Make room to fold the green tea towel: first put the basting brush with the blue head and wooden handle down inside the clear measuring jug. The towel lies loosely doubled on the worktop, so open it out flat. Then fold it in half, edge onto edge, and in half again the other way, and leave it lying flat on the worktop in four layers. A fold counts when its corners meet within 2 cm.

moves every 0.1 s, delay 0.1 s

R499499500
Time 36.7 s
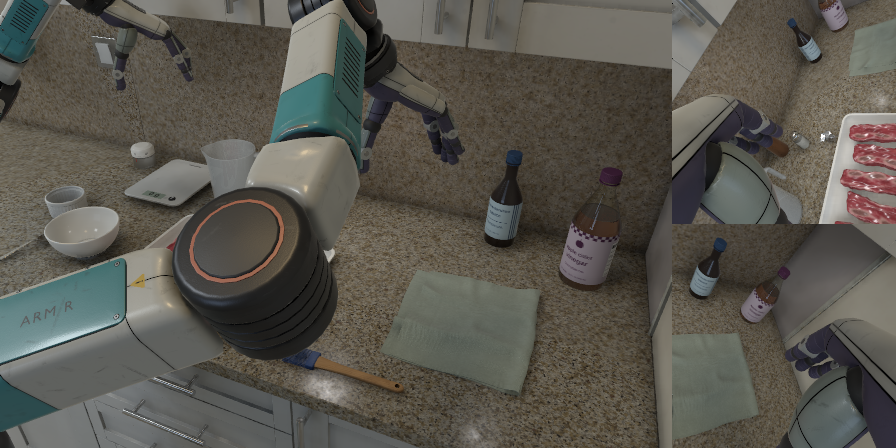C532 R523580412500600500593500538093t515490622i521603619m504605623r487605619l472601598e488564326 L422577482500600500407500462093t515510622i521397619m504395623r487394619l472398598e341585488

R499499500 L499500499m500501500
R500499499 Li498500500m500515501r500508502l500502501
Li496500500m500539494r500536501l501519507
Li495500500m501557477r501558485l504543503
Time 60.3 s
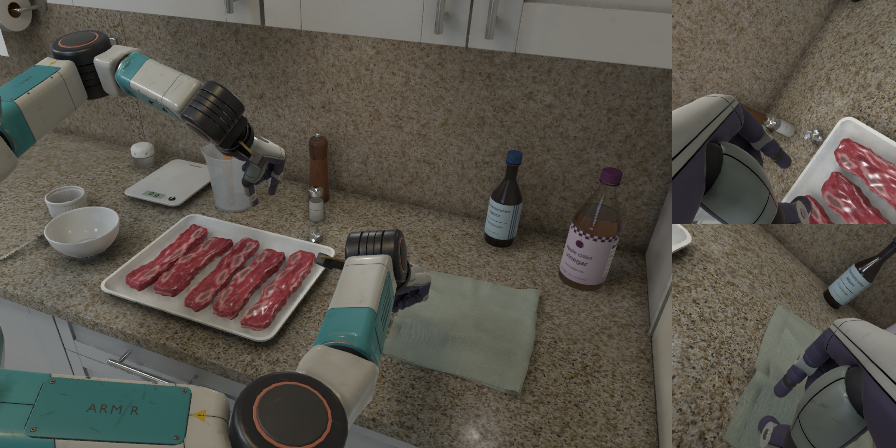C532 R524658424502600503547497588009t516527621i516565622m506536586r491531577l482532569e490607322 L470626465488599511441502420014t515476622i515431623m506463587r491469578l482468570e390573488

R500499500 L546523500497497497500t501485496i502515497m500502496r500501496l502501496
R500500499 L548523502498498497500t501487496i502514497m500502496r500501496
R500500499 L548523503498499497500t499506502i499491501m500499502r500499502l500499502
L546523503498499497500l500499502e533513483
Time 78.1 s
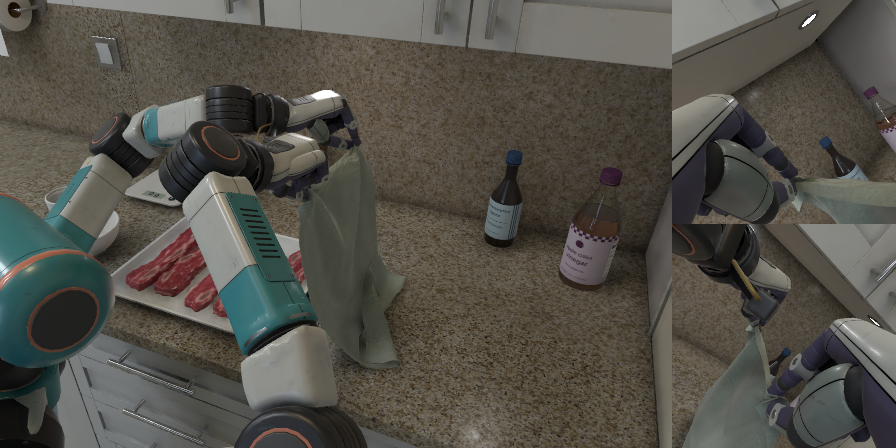C532 R488596421530587540552450569000t514542621i521556621m506536581r492529569l484529559e494609320 L506597465559576526433565464000t511457621i518448620m507467570r492472564l483469557e399611487

R477459500508501495500 L478460501505502493500
R480462499506501495500 L481462502505502493500t510466480
R483464499506500495500 L484464502504502494500t510465480e490492498
R489467500505500496500 L489468501503502495500
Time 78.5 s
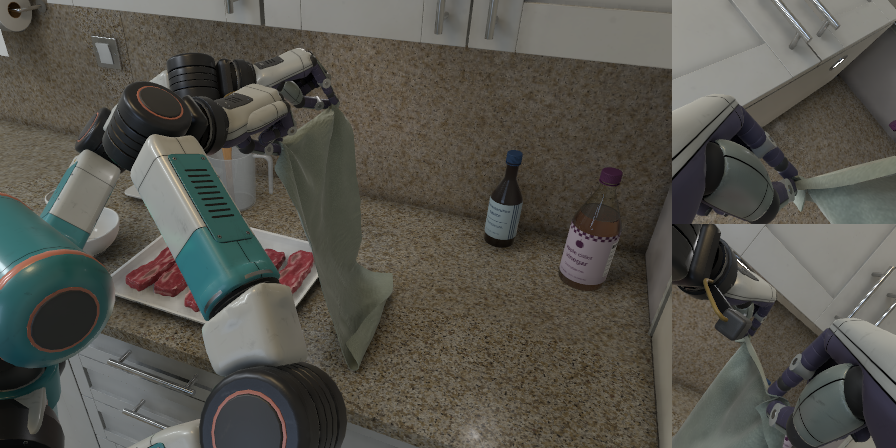C532 R479579421537579548549439563000t514542621i521556621m506536581r492529569l484529559e488599323 L497579465568567530440575472000t510457621i518448620m507467570r492472564l483469557e393609487

R493471499504500497500 L493471501503501496500i506530482
R495474500504500497500 L496474502502501496500
R497475500503500497500 L497475502501502496500
R497477500503500498500 L497477501501501497500i506531482
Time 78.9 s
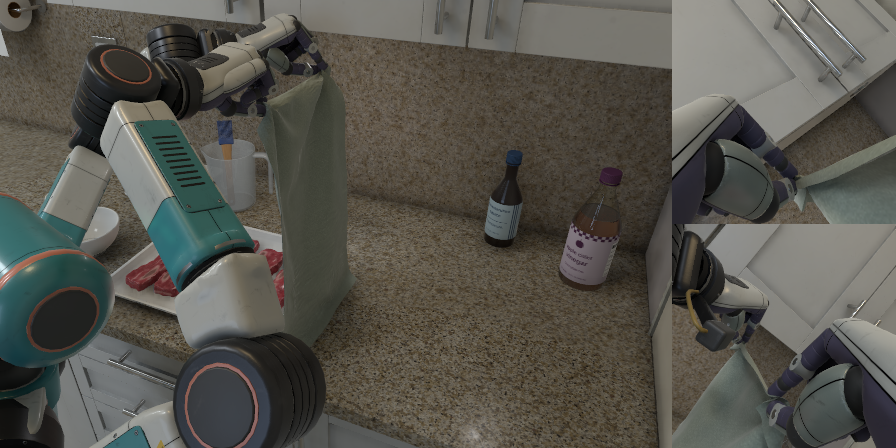C532 R475565421541574554545432558000t514542621i521556621m506536581r492529569l484529559e484593324 L493566466573561531444579476000t511456621i518448620m507467571r492472564l483469557e391606486

R497481500 L498481501501501497500
R499489499501500499500 L499489501
R500496500 Lt510465479
L499499500
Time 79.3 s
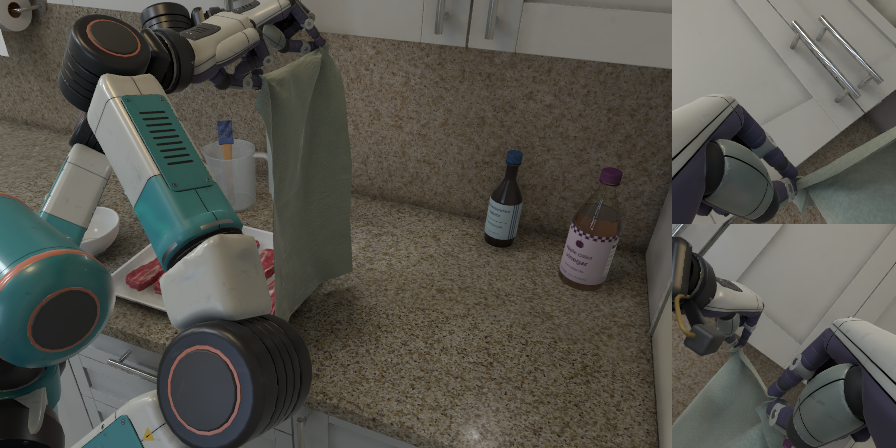C532 R475558422543571555544430556000t514542621i521556621m506536581r492529569l484529559e481590326 L492558466576558531447582478000t511456621i518448620m507467571r492472564l483469557e392604485

hold
R501500498
hold
hold
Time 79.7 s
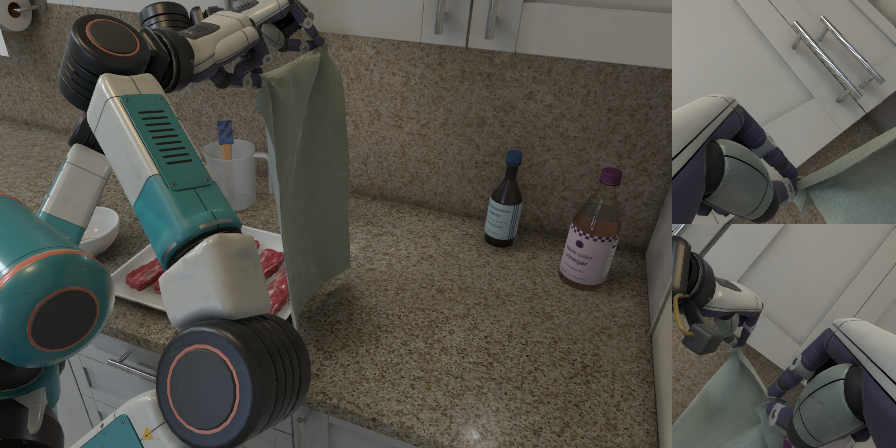C532 R475557422543571556544430556000t514542621i521556621m506536581r492529569l484529559e481590326 L492558466576557531447582478000t511456621i518448620m507467571r492472564l483469557e392604485

hold
L500500500
R499500500 L499500500
hold
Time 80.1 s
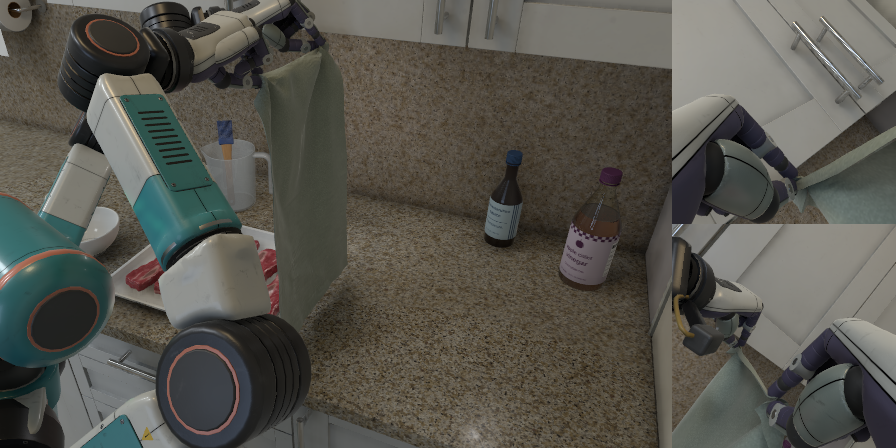C532 R475557422543571556544430556000t514542621i521556621m506536581r492529569l484529559e481590326 L492558466576557531447582478000t511456621i518448620m507467571r492472564l483469557e392604485

hold
hold
hold
hold
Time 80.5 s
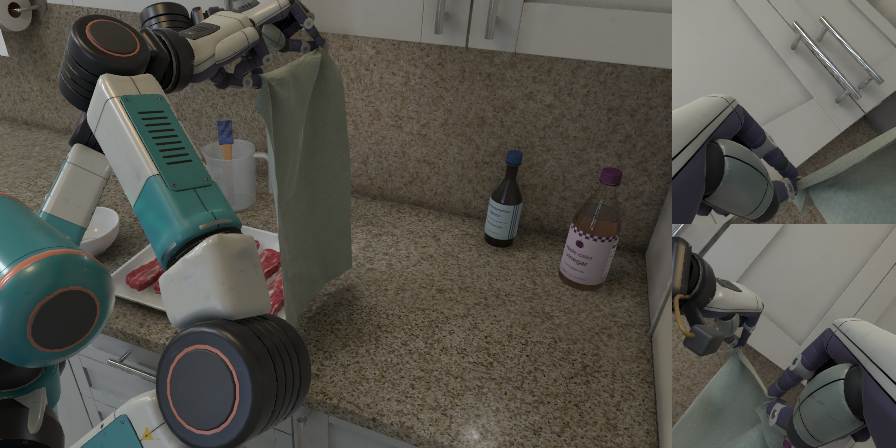C532 R475557422543571556544430556000t514542621i521556621m506536581r492529569l484529559e481590326 L492558466576557531447582478000t511456621i518448620m507467571r492472564l483469557e392604485

hold
hold
hold
hold
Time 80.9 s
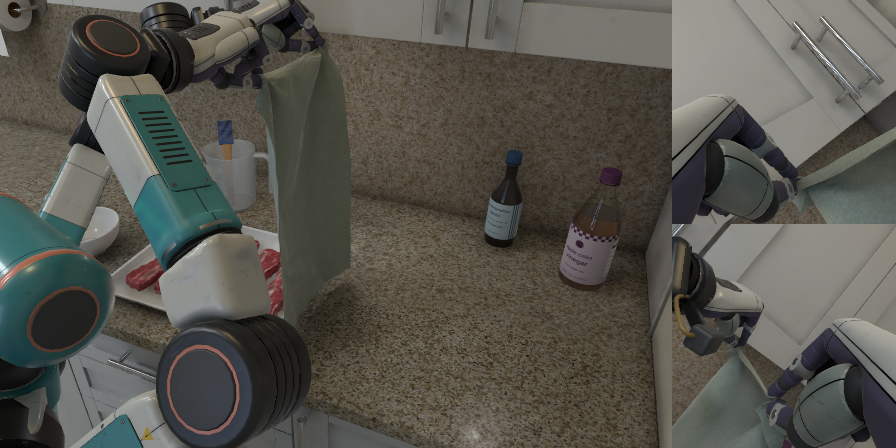C532 R475557422543571556544430556000t514542621i521556621m506536581r492529569l484529559e481590326 L492558466576557531447582478000t511456621i518448620m507467571r492472564l483469557e392604485

hold
hold
hold
hold
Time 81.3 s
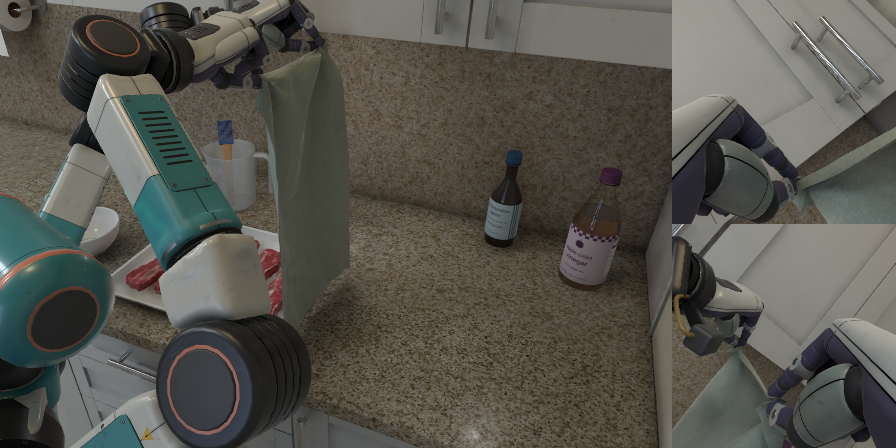C532 R475557422543571556544430556000t514542621i521556621m506536581r492529569l484529559e481590326 L492558466576557531447582478000t511456621i518448620m507467571r492472564l483469557e392604485

hold
R499499499
L499499500
hold
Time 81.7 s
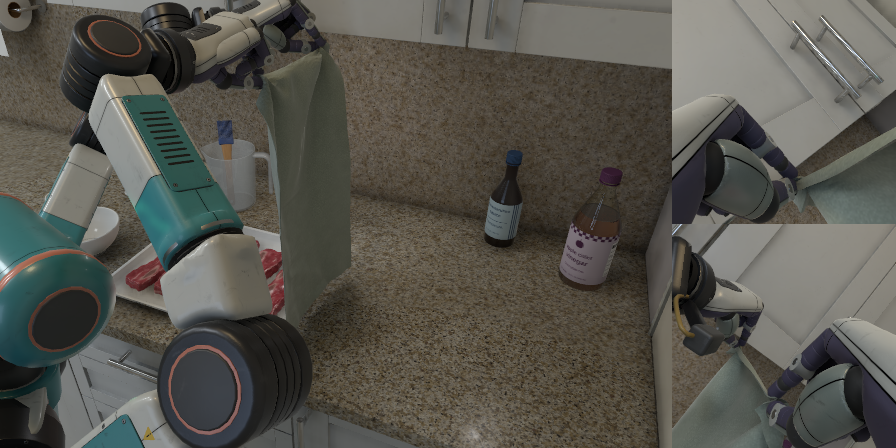C532 R475558422543571555544430556000t514542621i521556621m506536581r492529569l484529559e481590325 L492558466576557530447582478000t511456621i518448620m507467571r492472564l483469557e392604485

R500500500 L501500501
L500500501
R499499500
hold
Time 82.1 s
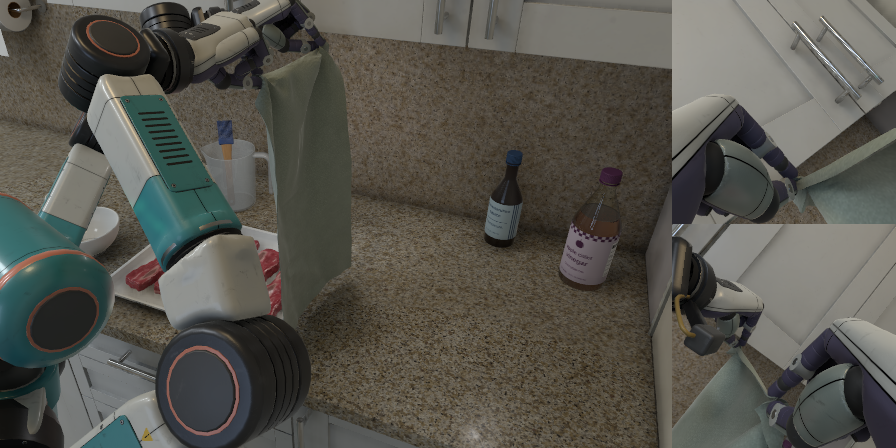C532 R475558422543571556544430556000t514542621i521556621m506536581r492529569l484529559e481590325 L492558466576557531447582478000t511456621i518448620m507467571r492472564l483469557e392604485

hold
R500499498
hold
hold
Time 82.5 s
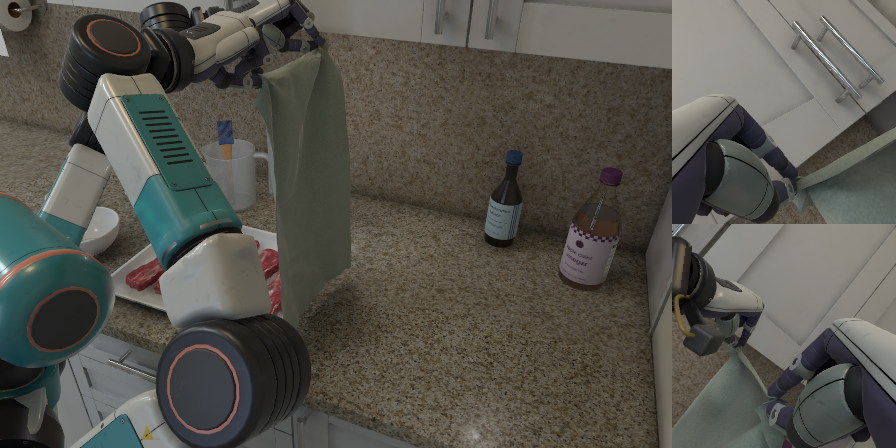C532 R475557422543571556544430556000t514542621i521556621m506536581r492529569l484529559e481590326 L492558466576557531447582478000t511456621i518448620m507467571r492472564l483469557e392604485

L500500500
Le497498499
hold
hold
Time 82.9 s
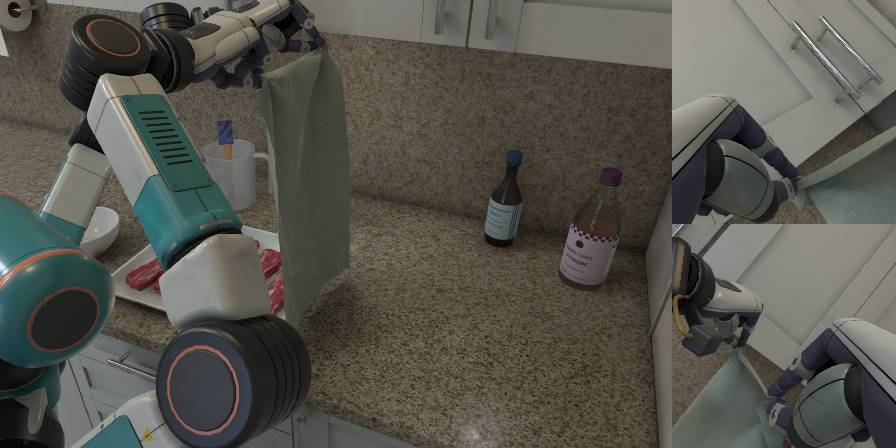C532 R475557422543571556544430556000t514542621i521556621m506536581r492529569l484529559e481590325 L492558466576557531447582478000t511456621i518448620m507467571r492472564l483469557e392604485

hold
hold
hold
hold
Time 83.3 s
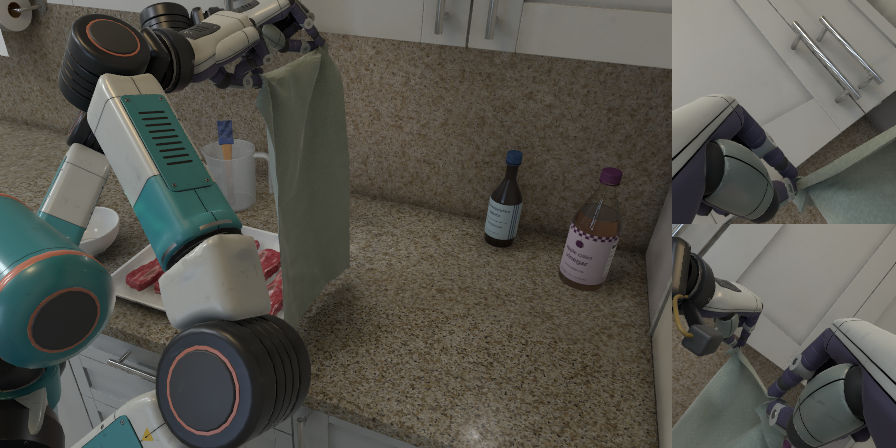C532 R475557422543571556544430556000t514542621i521556621m506536581r492529569l484529559e481590326 L492558466576557531447582478000t511456621i518448620m507467571r492472564l483469557e391603484

hold
hold
hold
R498500499 L498500500
R497500498 L495500500
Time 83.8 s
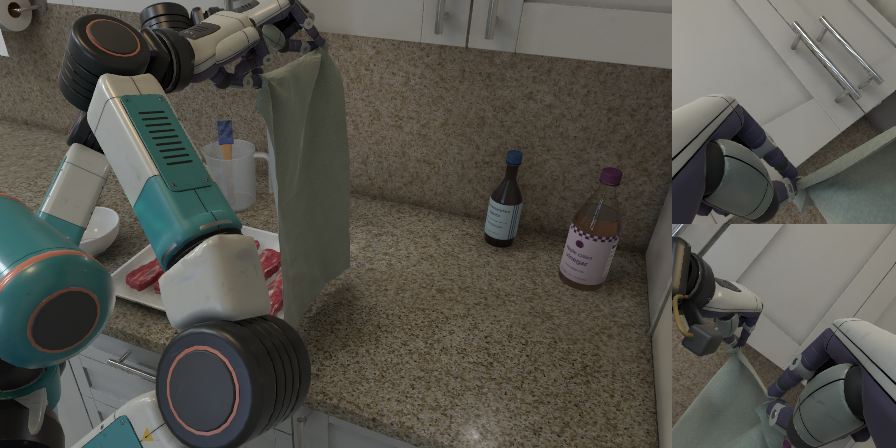C532 R475557422543571556544430556000t514542621i521556621m506536581r492529569l484529559e481590326 L492558466576557531447582478000t511456621i518448620m507467571r492472564l483469557e391603484

R497500497 L493500500
R497500497 L493500499
R497500497 L494501499
R496500497 L494501500
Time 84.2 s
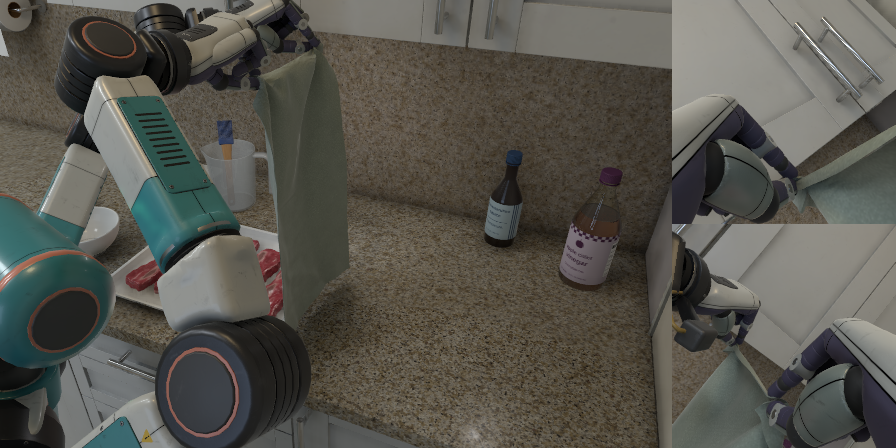C532 R474558421543571556544430556000t514542621i521556621m506536581r492529569l484529559e481590325 L490558466576557531447582478000t511456621i518448620m507467571r492472564l483469557e390604485

R495500497 L492500500
L494500500
R499500497 L496501499
R498502497 L496502499
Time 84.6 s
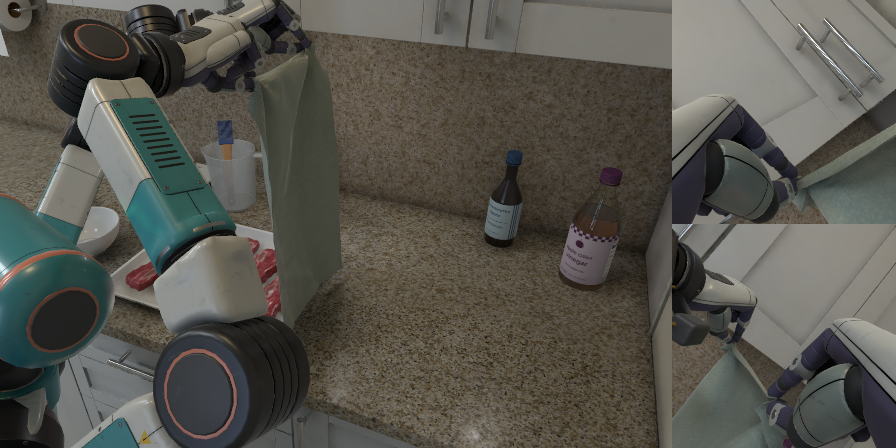C532 R473558420543571556544430556000t514542621i521556621m506536581r492529569l484529559e481590325 L487558466576557531447582478000t511456621i518448620m507467571r492472564l483469557e388605486

R501510497 L499510498500500501500
R506519497499500501500 L505519497500500503500
R512526495498500502500 L513527496499500503500
R515530493497500502500 L516530494498499503500
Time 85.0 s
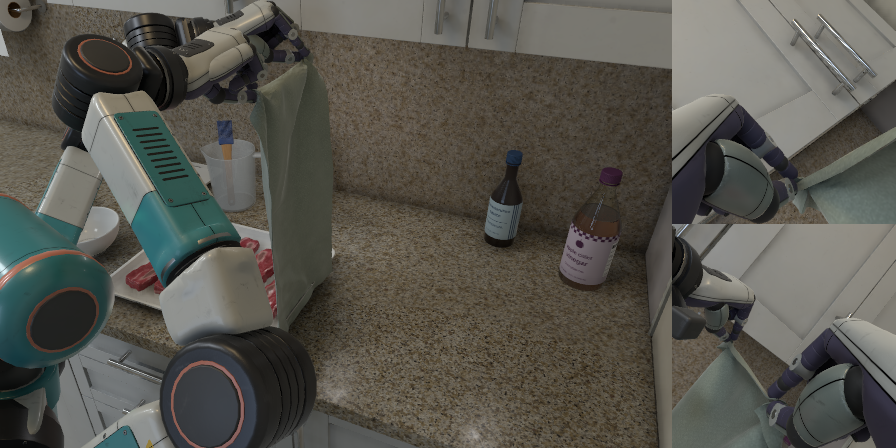C532 R474563419543572555544430556000t514542621i521556621m506536581r492529569l484529559e483592323 L487563465575559531445581478000t511456621i518448620m507467571r492472564l483469557e388606487

R521532490496501502500 L522533491498499503500e510503500
R528534487495501502500 L529535487499499503500
R532535485495502502500 L533535485499499503500
R534535485494502502500 L534536485499499502500
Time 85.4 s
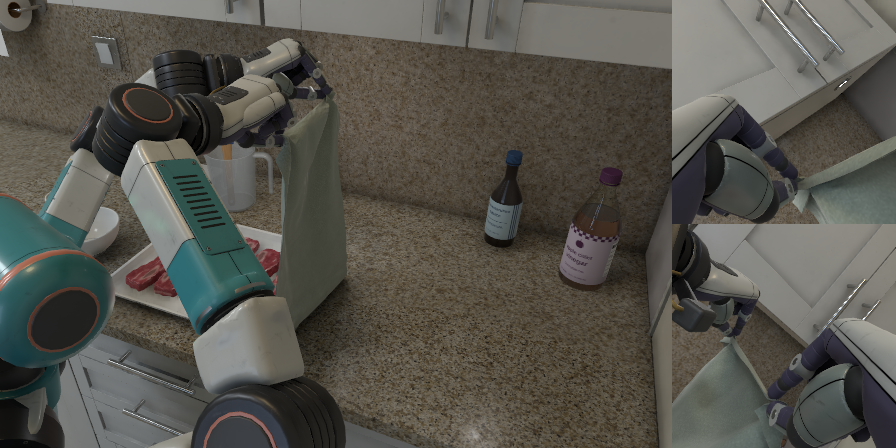C532 R483577415541576551547435560000t514542621i521556621m506536581r492529569l484529559e490601316 L496577461572563530442578475000t511456621i518448620m507467571r492472564l483469557e393608487

R533534486494502502500 L533536485498499502500
R533535485494502502500 L534535485498499502500e528503493
R534535485495502502500 L535535485499499502500e528502491
R533535485495502502500 L534535485499499502500e529504490
